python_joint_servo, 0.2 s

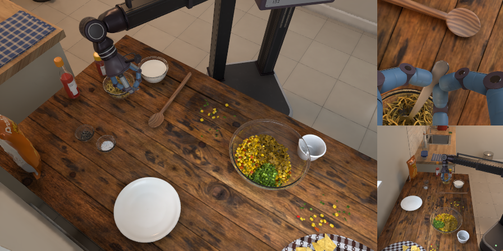R joints 66 210 210 25 -101 -12, 475 -701 83, 30 34 -89, 63 -77 -8, 6, tips 0 -19 133, 6 4 132, -6 4 132. Torso joints 702. Camera 1195 -646 916, -54 11 -83, 19 98 1
arm.servo_j([1.151, 0.210, 0.210, 0.438, -1.761, -0.204])
arm.gripper.move(0.006)
arm.move_thumb(0.000, -0.019, 0.133)
arm.move_index(0.006, 0.004, 0.132)
arm.move_middle(-0.006, 0.004, 0.132)
torso.move(0.702)

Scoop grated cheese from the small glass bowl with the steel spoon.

arm.servo_j([1.143, 0.208, 0.208, 0.402, -1.745, -0.203])
arm.gripper.move(0.000)
arm.move_thumb(0.000, -0.015, 0.131)
arm.move_index(0.003, 0.002, 0.129)
arm.move_middle(-0.002, 0.001, 0.130)
